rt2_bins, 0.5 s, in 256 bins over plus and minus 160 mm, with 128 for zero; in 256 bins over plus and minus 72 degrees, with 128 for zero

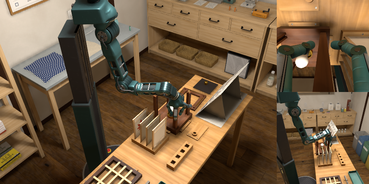R 454 -96 150, 0 1 -100, -92 -40 0, 39, tips 0 -29 153, 25 14 153, -23 13 152. Base. Camera 342 -1400 1407, -6 77 -63, 100 4 -5

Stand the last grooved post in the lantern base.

0 128 128 151 128 128 128 182 128 128 128 127 128 128 128 129 129 128 128 128
